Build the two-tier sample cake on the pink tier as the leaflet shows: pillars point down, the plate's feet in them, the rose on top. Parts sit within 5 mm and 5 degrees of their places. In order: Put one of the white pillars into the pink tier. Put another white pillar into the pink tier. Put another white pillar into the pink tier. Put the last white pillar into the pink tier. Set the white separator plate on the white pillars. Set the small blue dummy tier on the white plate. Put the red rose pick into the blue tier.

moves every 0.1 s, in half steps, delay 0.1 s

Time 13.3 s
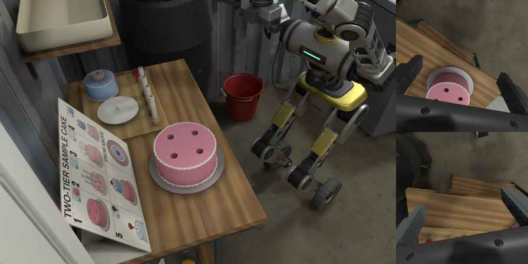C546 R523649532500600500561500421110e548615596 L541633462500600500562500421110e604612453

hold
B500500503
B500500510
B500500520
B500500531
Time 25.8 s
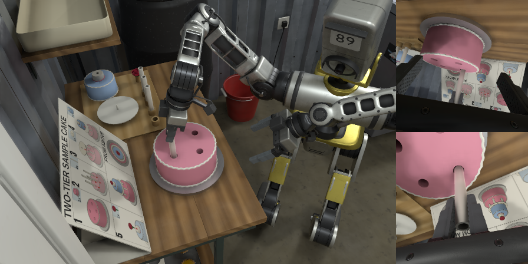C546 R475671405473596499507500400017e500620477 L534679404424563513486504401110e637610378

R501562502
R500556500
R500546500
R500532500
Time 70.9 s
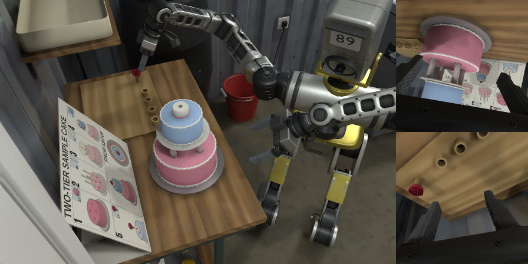C546 R444670499460592501492497400064e522653530 L534679404424563513486504401110e637610378

R458546588502512492500
R459548585502510495500
R460556580501506497500
R462564572e480530497
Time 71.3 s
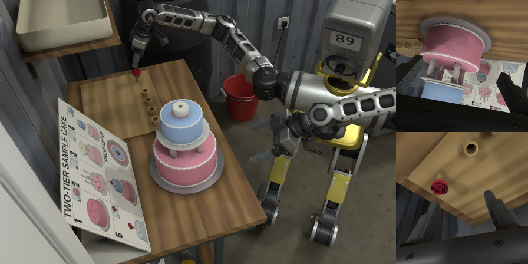C546 R435680518466594505482499402064e519655529 L534679404424563513486504401110e637610378

R471560555
R480550534
R489528518
R495512507
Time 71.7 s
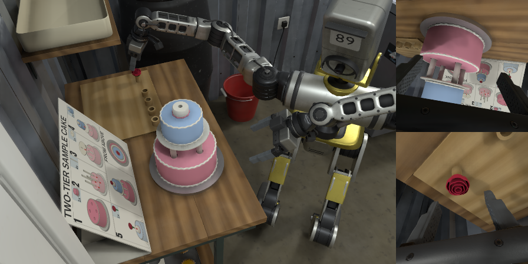C546 R429693531467594506481500402064e517660529 L534679404424563513486504401110e637610378

hold
hold
hold
R499520498
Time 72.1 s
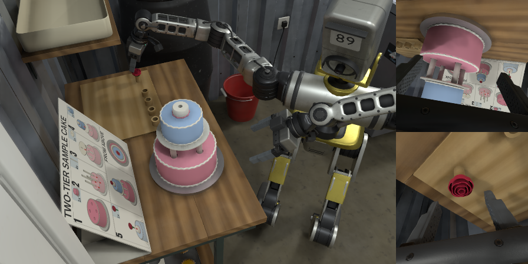C546 R428694532467594506481500402064e516661529 L534679404424563513486504401110e637610378

R501540497
R501546497
R500540500
R500524500
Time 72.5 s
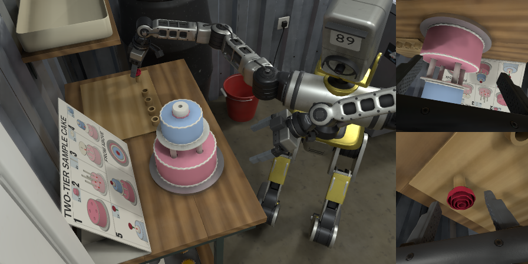C546 R428702531467594506481500402064e517663530 L534679404424563513486504401110e637610378

hold
hold
R500500500
R500500500500500500460
R500500500500500500460
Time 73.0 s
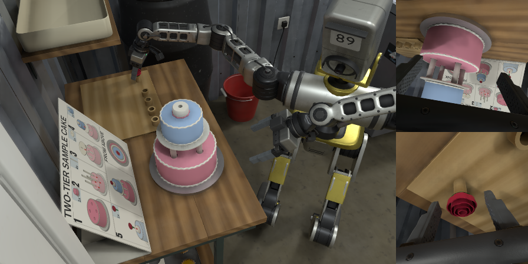C546 R428704531467594506481500402064e518664530 L534679404424563513486504401110e637610378

R500500500500500500460
R500500500500500500490
R500496500500500500490
R500474500500500500490
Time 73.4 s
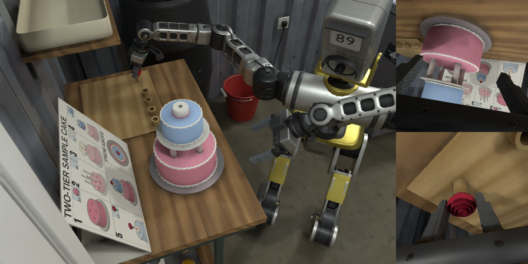C546 R428704531467594506481500402039e518664530 L534679404424563513486504401110e637610378

R502446499e490484494
R504420491e488474491
R509408479e497464490
R523416455500496500500e504466495
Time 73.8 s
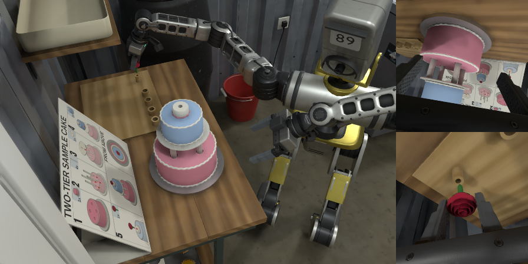C546 R429691530467594506481500402039e517661529 L534679404424563513486504401110e637610379

R532430431500492500500e509474500
R537442419500488500500e510480501
R540448413500486500500e507482501
R542452412500482500500
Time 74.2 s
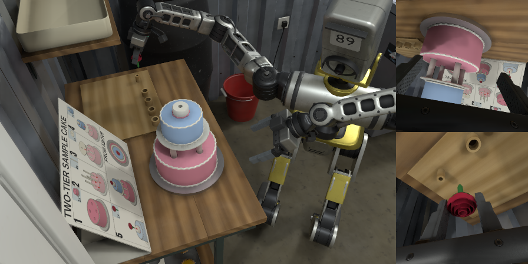C546 R436676515466594504488500401039e518655529 L534679404424563513486504401110e637610378

R541452410499480498500
R541452410499478498500
R543452409500476500500
R543452409500476500500e496466484
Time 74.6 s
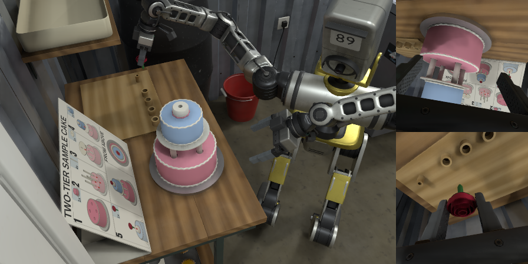C546 R445666496466594500502501400039e518650527 L534679404424563513486504401110e637610379

R543452409499476498500e496460481
R542452407497476499500e487466477
R541452410497474499500e490460474
R541452410499474498500e497448470
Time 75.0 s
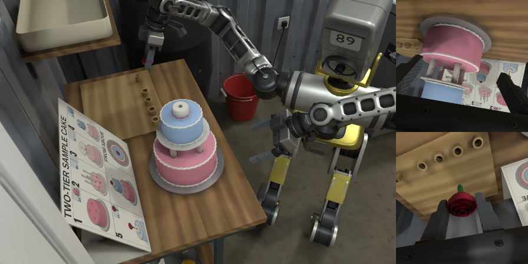C546 R454655477467594493520500402039e516643523 L534679404424563513486504401110e637610378

R543452409500476500500e494450464
R542454407498476501500e487458461
R542458407497476499500e486460459
R544462406497478499500
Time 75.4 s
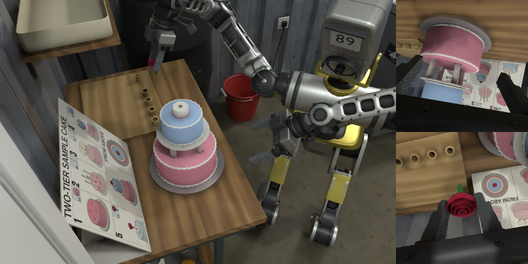C546 R463645457468594488538501407039e515633516 L534679404424563513486504401110e637610378

R544468404498480501500
R546476403500482500500
R547484400499484498500
R547490400497490499500
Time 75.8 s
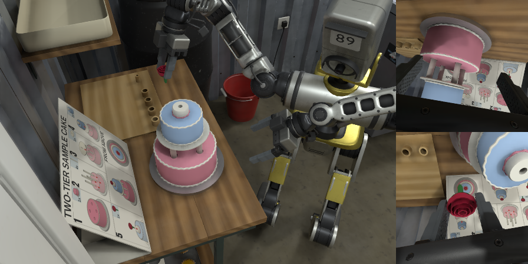C546 R473639437471594484550501413039e513623506 L534679404424563513486504401110e637610378

R544496404497494499500e493470442
R536500422e485482449
R525504442e490488462
R514502467
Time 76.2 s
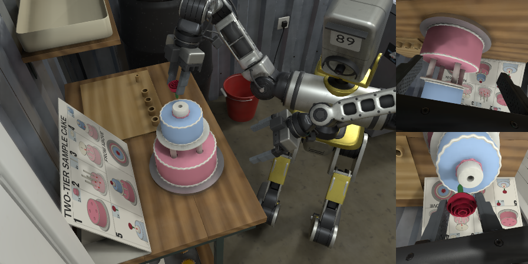C546 R482638418472594483554501416039e511616493 L534679404424563513486504401110e637610378

R506500485
hold
hold
hold
R501514502
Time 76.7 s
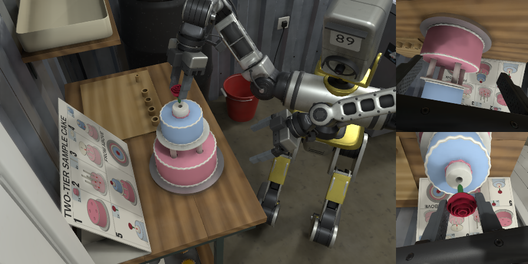C546 R483638415472594482554500416039e511615490 L534679404424563513486504401110e637610378

R501528502
R501534502
R501534502
R500532500
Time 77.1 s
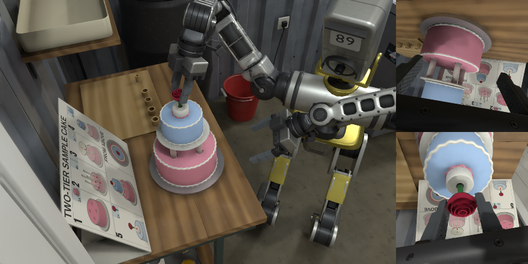C546 R483643416472594482554500416039e510617492 L534679404424563513486504401110e637610378

R500528500
R500516500
hold
hold
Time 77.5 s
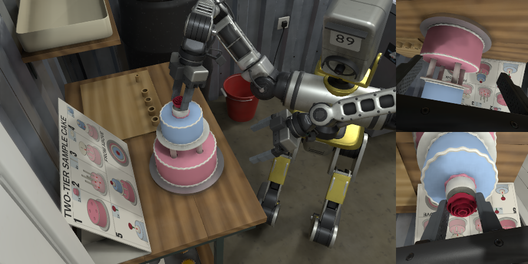C546 R483649416472594482554500416039e508619494 L534679404424563513486504401110e637610378

R500502500500500500531
hold
hold
hold
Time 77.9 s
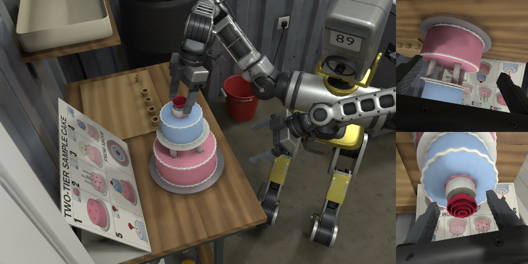C546 R483649416472594482554500416070e508619494 L534679404424563513486504401110e637610378

R500494500
R500476500
R500454500
R504440507
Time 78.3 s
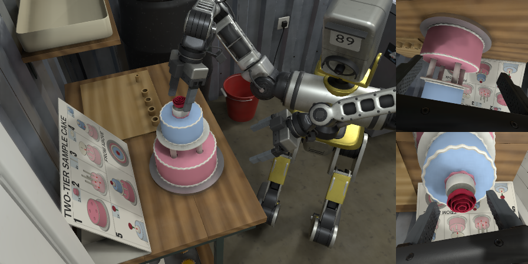C546 R483645416472594482554500416070e509618493 L534679404424563513486504401110e637610378

R508438518
R515454542
R523474565
R528486583
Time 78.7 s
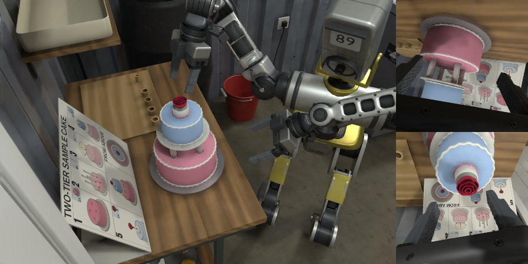C546 R486634422472594482554500416070e512616494 L534679404424563513486504401110e637610378

R533492587
R529494576e516528553
R521496557
R511498533
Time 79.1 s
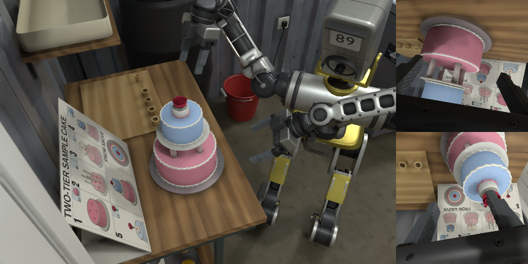C546 R492632439471594481554500416070e514622506 L534679404424563513486504401110e637610378

hold
hold
hold
hold
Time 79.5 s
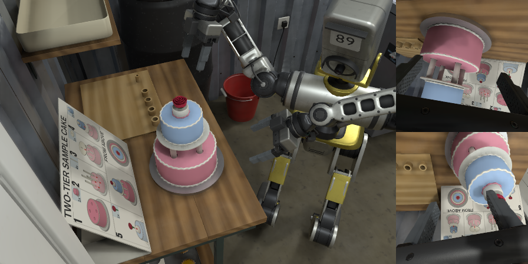C546 R493632441472594482554500416070e515624509 L534679404424563513486504401110e637610378

hold
hold
hold
hold
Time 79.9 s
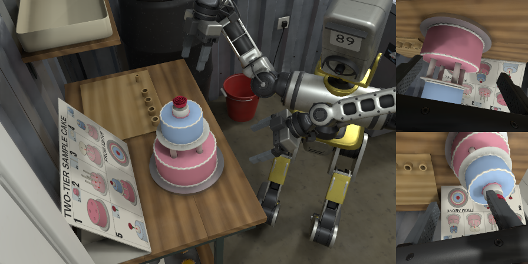C546 R493632441472594482554500416070e515624509 L534679404424563513486504401110e637610378

hold
hold
hold
hold
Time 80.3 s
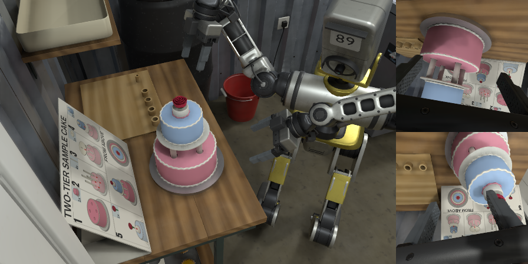C546 R493632441472594482554500416070e515624509 L534679404424563513486504401110e637610378

done
